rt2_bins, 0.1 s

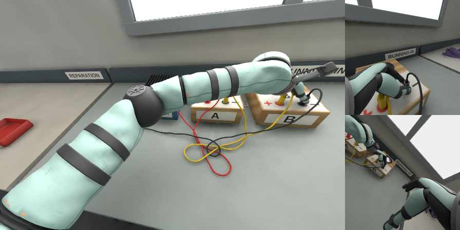R 428 -360 260, 0 0 -100, 100 0 0, 81, tips 13 -10 103, 18 89 104, 3 90 105. L 662 -209 90, -5 -71 -71, -100 8 -1, 0, tips 15 -31 104, 14 -50 106, 6 -38 53. Base. Head 20 25. Camera 253 30 360, 66 31 -68, 32 -94 -11

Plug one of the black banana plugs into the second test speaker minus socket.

0 128 128 128 128 128 128 0 128 128 128 128 128 128 128 128 128 128 128 131 128 128 128 255 128 128 128 128 128 128 128 128 128 128 128 128 128 128
